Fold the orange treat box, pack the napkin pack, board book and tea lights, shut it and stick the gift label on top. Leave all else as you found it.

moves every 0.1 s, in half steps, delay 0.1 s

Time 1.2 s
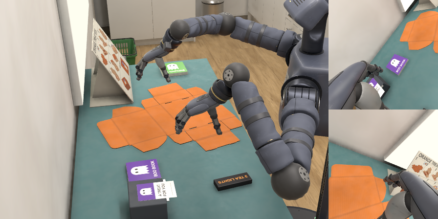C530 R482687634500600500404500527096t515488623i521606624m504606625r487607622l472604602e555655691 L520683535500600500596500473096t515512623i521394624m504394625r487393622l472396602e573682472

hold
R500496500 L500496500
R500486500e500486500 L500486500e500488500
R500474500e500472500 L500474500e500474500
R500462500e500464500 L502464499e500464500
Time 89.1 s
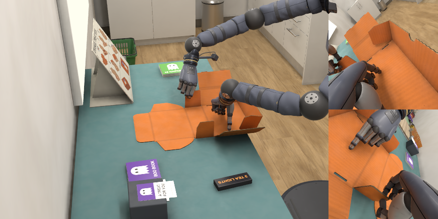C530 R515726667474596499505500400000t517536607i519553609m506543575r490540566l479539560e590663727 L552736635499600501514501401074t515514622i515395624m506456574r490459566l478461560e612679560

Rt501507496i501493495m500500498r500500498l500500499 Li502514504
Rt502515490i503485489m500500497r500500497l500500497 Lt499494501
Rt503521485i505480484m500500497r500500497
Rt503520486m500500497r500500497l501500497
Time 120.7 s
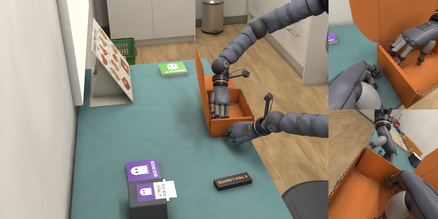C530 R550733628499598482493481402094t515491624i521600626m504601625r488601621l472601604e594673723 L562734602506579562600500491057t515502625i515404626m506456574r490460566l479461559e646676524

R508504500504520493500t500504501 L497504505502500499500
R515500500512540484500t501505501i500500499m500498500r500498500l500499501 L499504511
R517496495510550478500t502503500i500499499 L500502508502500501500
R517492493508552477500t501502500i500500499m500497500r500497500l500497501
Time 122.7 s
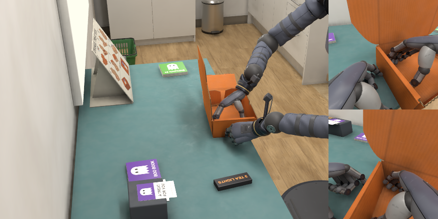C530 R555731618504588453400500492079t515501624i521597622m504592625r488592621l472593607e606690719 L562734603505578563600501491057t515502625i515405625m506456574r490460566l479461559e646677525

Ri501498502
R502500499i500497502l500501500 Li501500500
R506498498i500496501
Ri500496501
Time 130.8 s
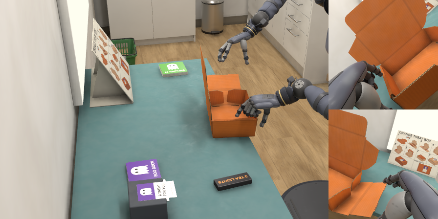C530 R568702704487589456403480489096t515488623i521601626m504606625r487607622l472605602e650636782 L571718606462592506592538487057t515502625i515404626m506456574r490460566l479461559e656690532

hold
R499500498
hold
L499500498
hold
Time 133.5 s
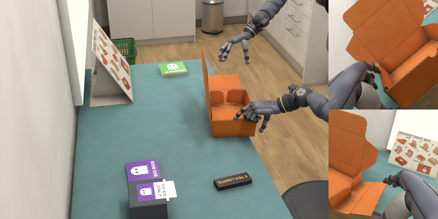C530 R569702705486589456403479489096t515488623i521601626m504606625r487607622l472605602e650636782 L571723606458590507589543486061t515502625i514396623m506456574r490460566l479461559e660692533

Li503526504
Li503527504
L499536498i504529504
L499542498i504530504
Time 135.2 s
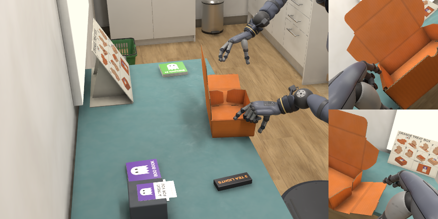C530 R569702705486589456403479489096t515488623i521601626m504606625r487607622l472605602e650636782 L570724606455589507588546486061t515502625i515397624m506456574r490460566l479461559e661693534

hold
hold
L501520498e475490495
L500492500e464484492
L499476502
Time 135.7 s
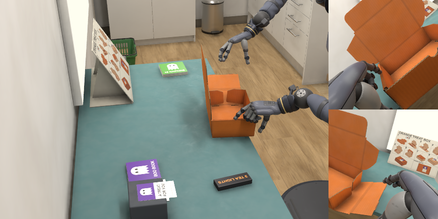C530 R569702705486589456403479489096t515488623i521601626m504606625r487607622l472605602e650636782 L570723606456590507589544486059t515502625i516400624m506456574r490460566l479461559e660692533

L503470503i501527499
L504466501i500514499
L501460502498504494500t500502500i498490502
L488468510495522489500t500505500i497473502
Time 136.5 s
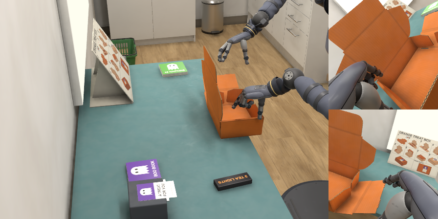C530 R568702704486589456403480489096t515488623i521601626m504606625r487607622l472605602e650635782 L567711610475596507588526461063t515507625i515403626m506456574r490460566l479461559e644681529

L475486527489548478500
L475488527489550478500i500499500
L475490528490550480500
L478496530493550485500
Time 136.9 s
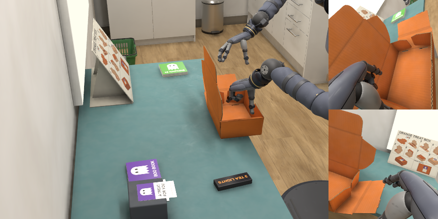C530 R568702705486589456403480489096t515488623i521601626m504606625r487607622l472605602e650635782 L562708616493600503571507430065t515507625i515399625m506456574r490460566l479461559e628671532

L482504531496552493500
L485510532499554498500
L485516532500556500500
L486522529500556500500
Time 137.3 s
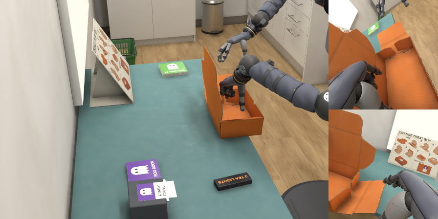C530 R568702705487589456403480489096t515488623i521601626m504606625r487607622l472605602e650635782 L558708622500600500538500408065t515507625i515399625m506456574r490460566l479461559e617668540

L487532525500552500500
L491550517501534502500
L495568510501514502500
L499576504e505524517
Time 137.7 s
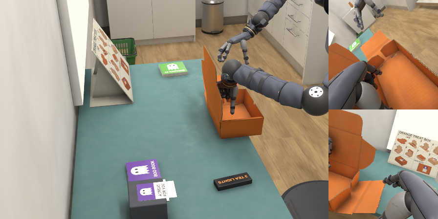C530 R568702705487589456403480489096t515488623i521601626m504606625r487607622l472605602e650635782 L555716628500600500504500400065t515507625i515399625m506456574r490460566l479461559e610670551

L501572502
L499554498500500500500
L502534499
L500514500
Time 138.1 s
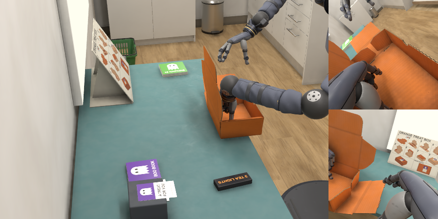C530 R568702704487589456403480489096t515488623i521601626m504606625r487607622l472605602e650635782 L554730629501600500502500400065t515507625i515399625m506456574r490460566l479461559e612675554

hold
hold
hold
Ri499505498m500493500r500498500
Ri497505498m500467495r500480501l501492504
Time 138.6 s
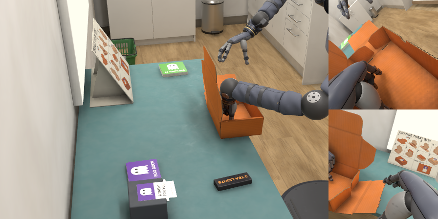C530 R568702705487589456403480489096t515488623i521601626m504606625r487607622l472605602e650635782 L554732629500600500502500400065t515507625i515399625m506456574r490460566l479461559e612676555

Ri495504498m501445473r501448487l503463506
Rm502451457r502439457l507439486
Ri497503499m502474462r502461448l506447457
Rm501493480r502488463l504476457
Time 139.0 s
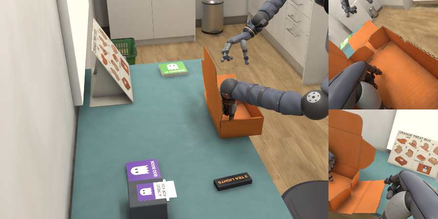C530 R568702705487589456403480489073t515488623i516602625m505551598r488552605l474562606e650635782 L554732629500600500502500400065t515507625i515399625m506456574r490460566l479461559e612676555

Rm500497492r501499489l500498476
Rm500500494r500500498l500501493
Rt500504501i500497501m500500496r500500497l500501495 L500502500
Rt500508501i500492501 L500510500
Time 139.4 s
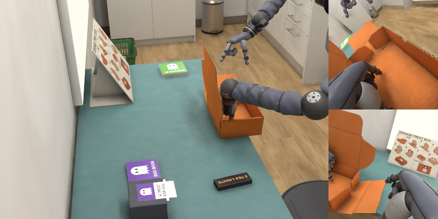C530 R568702705487589456403480489071t515488623i515605624m506543576r490540570l479539563e650635782 L554732629500600500502500400065t515507625i515399625m506456574r490460566l479461559e612676555

R500502500t500514503i500486503m500500499r500500497 L500518500
R501512502t500504500i500496500r500500499 L500524500
R501524504t500510501i500491501r500500499 L500524500
R501530504t501522501i501478501m500500497r500500497l501500498 L502520499
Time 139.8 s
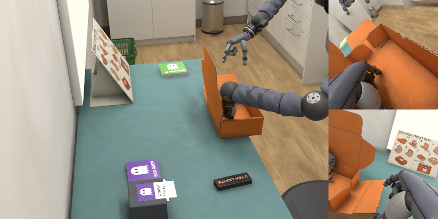C530 R568704705487589456403480489055t515499625i515594626m506544574r490540566l478539560e650636782 L554735629500600500502500400066t515508624i515399625m506456574r490460566l479461559e612677556

R499528504t500501500i500498500m500500501r500501500l501500500 L501520498498500501500
R497518503t500490498i500511498r500500501
Rm500500502
hold
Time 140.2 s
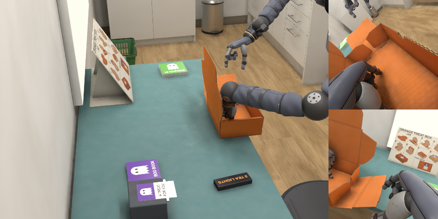C530 R569709706486589456403479489047t515505626i515589626m506544574r490540565l479539559e649638782 L554735629499600500502500400066t515509624i515399625m506456574r490460566l479461559e613677556

Lt500498501
hold
Lt500497501
R494502500 Lt500494501i500505501m500500499r500500499
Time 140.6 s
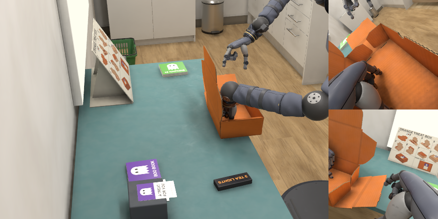C530 R569709706486589456403479489057t515498624i515596625m506544574r490540566l479539559e649638782 L554735629499600500502500400066t515509624i515399625m506456574r490460566l479461559e613677556

R491502499 Lt500489502i500510502m500500497r500500497l500500497
L501520498t500487503i500512503
Lt500489502i500510502m500500497r500500497l501500497
Lt500492502i500507502m500500497r500500497l501499498
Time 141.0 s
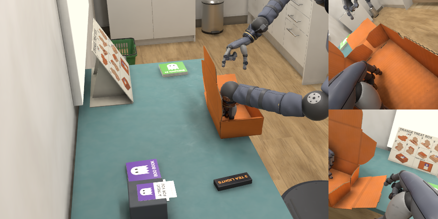C530 R568709705486589456403479489057t515498624i515596625m506544574r490540566l479539559e649639782 L554735629499600500502500400065t515508624i515400625m506456572r490460564l478460557e613677556

Lt500491502i500508502m500500497r500500497l501499498
R496502499 L499520496t500493501i500506501m500500497r500500497l500500498
R491502499 L494520495t500490502i500508502m500500497l500500498
R487502498 L488520495t500489502i500509502m500500497r500499497l500500498
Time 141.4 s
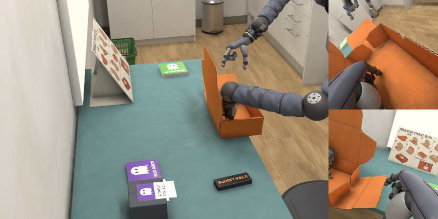C530 R568709705486589456403479489057t515498624i515596625m506544574r490540566l479539559e649639782 L554735629499600500502500400065t515508624i515401626m506456568r490460560l479460554e612677556

R482502497500502500500 L479520494499502498500t500490502i500507501m500500497l500499498
R480502496 L473520494t499491502i499506501m500499498
R480502496499502498500 L475520493t497493502i499505501r500499499
R484502496 L481520493498500501500t497494501i499503501m500500501r500499500l500500501
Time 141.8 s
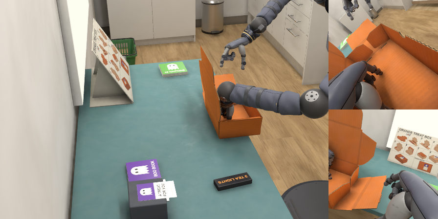C530 R566709705486589456403479489057t515498624i515596625m506544574r490540566l479539559e647641782 L551735629500600501501501400065t519508624i516400626m506456564r490459558l478459552e611677559

L489520493t496496501m500501502r500500502l500501502
Lt496496501m500501503r500500503l501501503
Lt496492502i499508502
R494504500 Lt496487502i499512502m500499499r500499499l500499499
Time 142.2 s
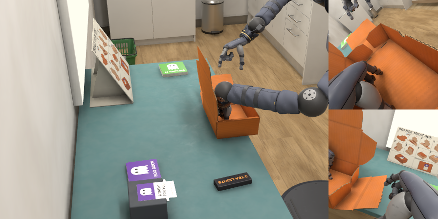C530 R564709705486589456403480490057t515498624i515596625m506544574r490540566l479539559e647642781 L549735629499600500501500400064t520507625i517400626m506456566r490459559l478460554e610676560

Li499512502r500499497
R496502499 Lt496487502m500500497l500499498
R495510504 L496522493498500501500t496490502i499509502m500500497r499499498l500499498
R486536517 L498522494498500507500t496493501i499506501
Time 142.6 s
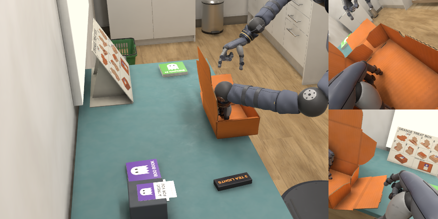C530 R564709705486589456403480490057t515498624i515596625m506544574r490540566l479539559e646642781 L549735629499600500501500400064t520507625i517400626m506456565r490458558l478459553e610676560

R481558527 L503522495499500511500t495495501i498505501m500500501
R479564527 L503522495500500513500t495496501i498504501r500501501l501501501
R485558513 L503522495499500511500t496497501i499503501m500500503r500501503l501502502
R495540476 L501522496498500507500m500500504r500501503l501502503
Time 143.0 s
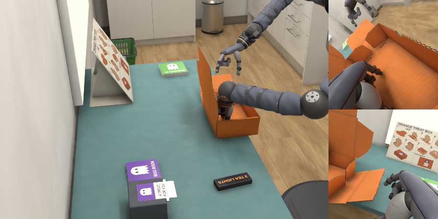C530 R561719709486589456403480490057t515498624i515596625m506544574r490540566l479539559e645647780 L550735629492600500501500400064t519507625i516400626m506456564r490457557l478458552e612677557

R501516449e486534490 Lt497493501i500506501r500501503
R501480449e488510495 Lt497488502i500510502m500500501r500501500
R500454458e492492500 L498522494i500511502m500500497r500499498l500499498
R504448457e489494497 Lt497490502i500508502r500499497
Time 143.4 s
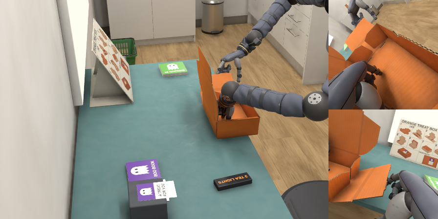C530 R562722702486589456403480490057t515498624i515596625m506544574r490540566l479539559e643653778 L550735629489599500501500400065t518508624i515400626m506456568r490459560l479460555e613678556

R505452448e486506494 Lt497493501i500505501m500500497
R504462438500500500500e481518491 Lt497495501i500504501m500500499
R505474434 Lt497494501m500500501r500500501l500500501
R505484436 Lt497495501i500503501m500500502
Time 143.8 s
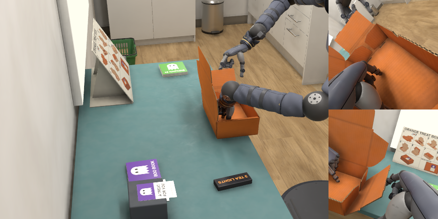C530 R563711691486589456403479490057t515498624i515596625m506544574r490540566l479539559e640654777 L550735629489599500501500400065t518508624i515400626m506456564r490458558l478459552e613678556

R504490438 Lt497496501i500502501m500500503r500501502l501500502
R503496443 Lt497497501m500500503r500501502l501501502
R502502451i500500501 Lt497495501i500503501r500501502
R502506464 Lt497492501i500505501
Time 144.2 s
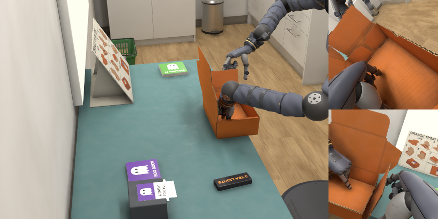C530 R565708677485589456403479490057t515498624i515596625m506544574r490540566l479539559e634662772 L550735629489599500501500400065t517508625i515401626m506456568r490459560l479460554e613678556

R503510474504502505500 Lt498488502i500510502m500500498r500499498l500499499
R506520486511508524500 Li500510502m500500497l500499498
R510524491516518539500e523564472 Lt498491502i500507502m500500497r500499497
R512524490511526543500e532578461 Lt498493501i500505501m500500498l500499498
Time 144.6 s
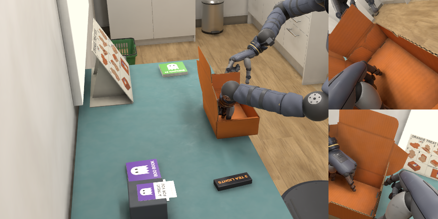C530 R566710672477589460404472492058t515498624i515597626m506544574r490540566l479539559e632671768 L550735629489599500501500400065t517508624i515401626m506456567r490458559l478459554e613678556

R508520485505522538500i500498500e532574461 Lt498495501i500503501l500500499
R497518476506496525500e513534479 Lm500500501r500500501l501500501
R487516472509474510500 Lt498496501i500502501m500500503r500501502l501501502
R483514480511470495500 Lr500501503l501501502
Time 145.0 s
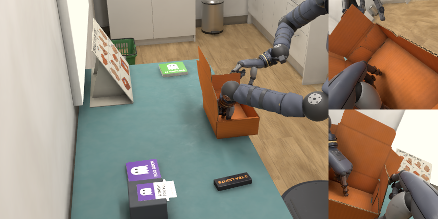C530 R567713669450581469415448499057t515498624i514596626m506544574r490540566l479539559e637683761 L550735629489599500501500400064t517507624i515400626m506456565r490458558l478459553e613678556

R487510483510472484500i502500500 Lm500500503l500501502
R488510487513476479500 Lt498494501i501503501m500500501
R490510486514480479500 Li501504501
R490512488516484476500 Lm500500499r500500499l500499499
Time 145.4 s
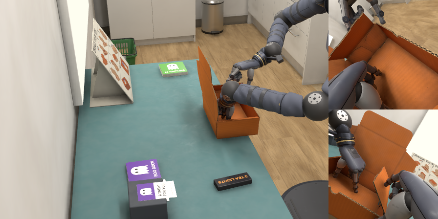C530 R566715665463587467414455477056t515498624i514594625m506544574r490540566l479539559e631677763 L550735629489599500501500400065t517508624i515401626m506456569r490459561l478460555e613678556

R490514488518486476500i502501500 Li500503501
R489514491518490476500 Lt498495501i500503501
R489514491517494474500 Lt498496501i500502500r500500501l501500501
R489514493519496473500i501501500 Lt498497501m500500501
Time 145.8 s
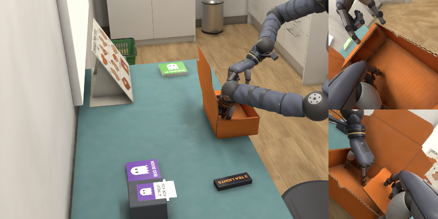C530 R565718664481595475411473464057t515498624i515595625m506544574r490540566l479539559e622672761 L550735629489599500501500400065t517508624i515401626m506456568r490459560l478459554e613678556

R490514495520498475500e452482473 Li500501500m500500502r500500502l501501502
R490516495520502475500i500501500 Lt498495501i500501500
R491516497518506478500 L498520492t498491502i500505501m500501500r499500500l500500499
R492514500517508480500 Lt498488502i501508502m500500497r500500497l500500498
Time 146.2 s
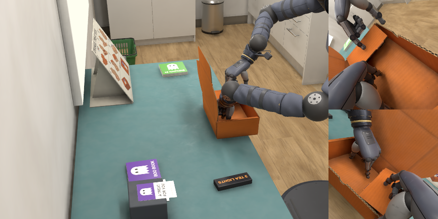C530 R565720663499599489408495461057t515498624i516596625m506544574r490540566l479539559e612669755 L550735629489599500501500400064t517508624i514402626m506456569r490459562l479460556e613678556

R493514504515510481500
R491514505515514481500i499499500 Lm500500497r500499497l500499498
R491514505514516483500 L498522494499500498500t498490502i500507502m500500497r500499497l500499498
R492512507512518486500 Lt498491502i500506501l500499498
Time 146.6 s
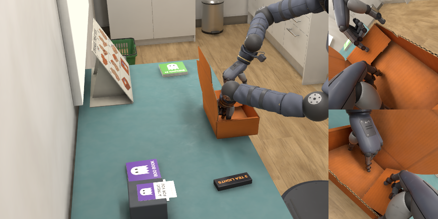C530 R564722663512599499406512468058t515498624i516598625m506544574r490540566l479539559e606669749 L550735629489599500501500400063t517507624i515402626m506456566r490459559l479460554e613678556

R497512509514512490500 Lt498492502i500505501m500499498r500499498
R507508508520492498500i498497500 Lm500499500r499499500
R513504509522480504500 Lt499490502i501506502
R507500504513486502500 Lt499487502i501509502m500500499r500499500
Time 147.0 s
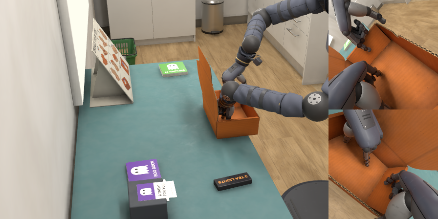C530 R565723665518598510406520474058t515498624i516598625m506544574r490540566l479539559e603669745 L550735629489599500501500400063t517507625i514403626m506455564r490458557l478459552e613678556

R501502502i498496501 Li501510502m500500499l500499499
Ri498496501 L498522494r500500499
Ri498495501 Lt498489502i500509502
Lt498491502i500507502
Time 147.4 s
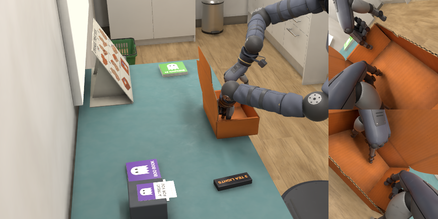C530 R567723666516597517407521469058t515498624i515597625m506544574r490540566l479539559e602668744 L550735629489599500501500400063t517507625i515402626m506455563r490457557l478458551e613678556

R499504502500500500500 Lt498492501i500506501
R513506502504500505500i498495501 Lt498493501i500505501
R528508504507500510500 Lt498491501i500505501
R526514503506500506500 Lt498492502m500500501l501501501
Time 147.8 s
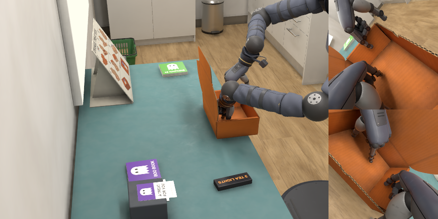C530 R568723666514597518407519468058t515498624i515597625m506544574r490540566l479539559e602669744 L550735629489599500501500400064t517508624i515403626m506455563r490457556l478458551e613678556

R513520502i499495500 Lt499493502i501502501r500500501
R504522501499502498500 Lt499495501i501501500m500501502r500501502l501501502
R500520500497502497500 Lt499493501i501503500m500501503r500501502
Ri500498500 Lt498489502i500508502m500500501r500500501
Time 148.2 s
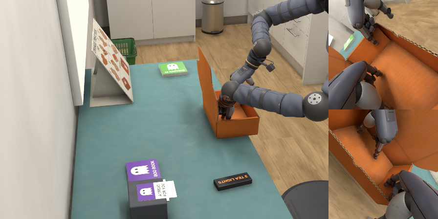C530 R572726666510597520406516469056t515498624i514594626m506544574r490540566l479539559e604671744 L550735629489599500501500400063t517507625i515403626m506455564r490458557l478459552e613678556

Ri500499500 Li501507501m500499499r500499499l500499499
Lt499491502i501505501m500499498r500499498
Ri499500500r499501501 Lt499492501i501505501
L498520494t499495501i501503501r500501500
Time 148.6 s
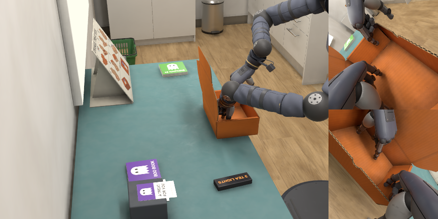C530 R572726666510598520406516469056t515498624i515593625m506544574r490540566l479539559e604671744 L550735629489599500501500400063t516506625i515402626m506455565r490457557l478458552e613678556

Ri500501500 L498508494t499497501i501502501m500501502r500501502l501501502
L498496501501500498500t499498500i501501500m500501503r500501503l501501503
L499482523508490498500m500501504r500501503e499494498
Ri499502500 L502472548513478496500t499495501i500504501r500501502l500501502
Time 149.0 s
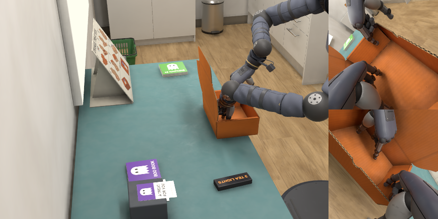C530 R572726666510598520406515469056t515498624i515594626m506544574r490540565l479539559e604671744 L550735629489599500501500400061t516505625i515402626m506456566r490458559l479459553e613678555

L504482553517472495500t500491501i500505501m500499500r500500499l500501500
Ri499502500r500502502 L506496546522470496500t500505499i500492498m500500506r500500503l500501502
L504502532518476497500
L500502521510484497500l500500502
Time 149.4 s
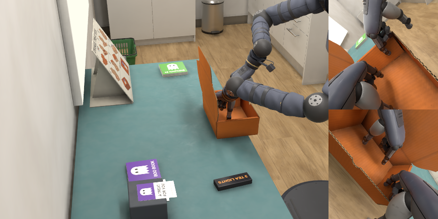C530 R572726666510598520406515469057t515498624i515595626m506544574r490540565l479539559e604671744 L552731639492599511521512403054t515500626i515406627m506456569r490459561l478460555e615680556

L494506527504492499500r500500502l500500502
Ri499501499r499501502 L489512533r500500502
L491518526l501500502
L493520512r500501501
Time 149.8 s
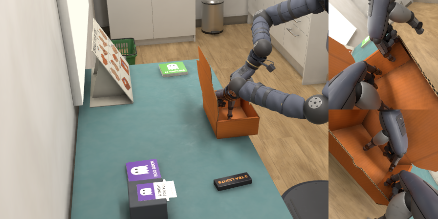C530 R572726666510598520406515469057t515498624i515596626m506544574r490540566l479539559e604671744 L551732645492599515528516405065t515507624i515399625m506456574r490459564l478461558e615682559

Lr500501501
R500514500499500496500i501499500 L498512501
R499504498500500500500 L498512501i500498499
R499488498497498503500 Lt500498500
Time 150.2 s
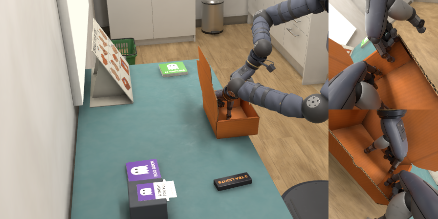C530 R572726666509598520406515469057t515498624i514596625m506544574r490540566l479539559e604671744 L551733647491599514528516405065t515509624i515401626m506456574r490460566l479461559e614683561

R500458506479500506500e517478541 Li500497499
R498436520461502508500r500499500 Li499496499
R490446536450502501500r500499499 Lt499496501i499496499
R484468543455502495500 Li499496499
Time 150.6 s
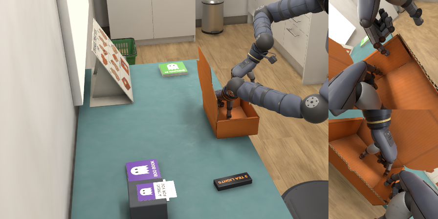C530 R572718667504600506405506468057t515498624i515596625m506544574r490541567l479539560e608667753 L550733647492599514528515405066t516509624i515401626m506456574r490460566l479461559e614683561

R485486527474502497500 Lt499496501
Li500495498
Lt499495501
R498502499 L498502499500500500500i500494498
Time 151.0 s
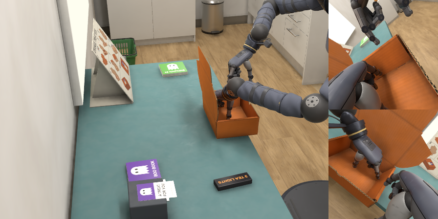C530 R570713672505599485405500469057t515498624i515596625m506544574r490540567l479539559e618662764 L551733647492599513528515405066t515509624i514401626m506456574r490460566l479461559e614683561

hold
R499500502 Lt500498501i501494498
Lt501501500
Lt501502500i501496499
